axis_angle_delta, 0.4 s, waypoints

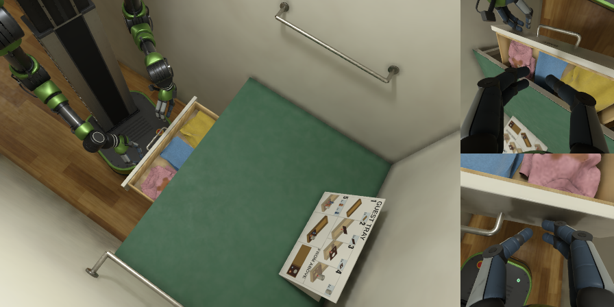R 390 -110 723, 65 18 -74, 44 -88 18, 14, tips 0 -16 145, 12 16 146, -12 15 147. L 374 85 901, 35 -47 -81, -22 80 -56, 25, tips 0 22 146, 12 -20 146, -12 -20 146. Base. Camera 943 -206 2170, -19 29 -94, 68 73 9

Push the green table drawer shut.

right position: 4.3 1.2 0.0; rotation: 0.61 -0.71 -0.35 5.6; gripper: 1.4; thumb: 0.0 0.0 0.0; index: 0.0 0.2 0.1; middle: 0.0 0.1 0.0
left position: 0.0 0.0 0.0; gripper: 2.5; thumb: 0.0 0.1 0.0; index: 0.0 0.0 0.0; middle: 0.0 0.0 0.0
base: 0.0 0.0 0.0
